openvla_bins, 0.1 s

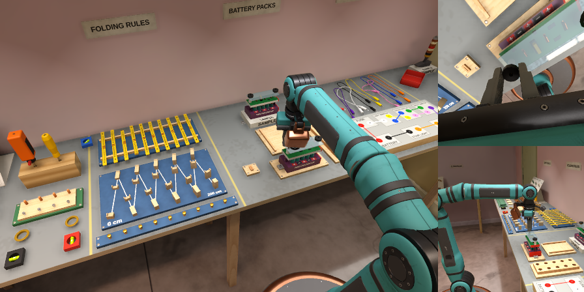R 254 -12 1016, 2 74 67, 100 3 -7, 25. Camera 809, -2 -74 -67

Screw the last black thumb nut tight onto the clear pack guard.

128 129 128 128 128 128 37
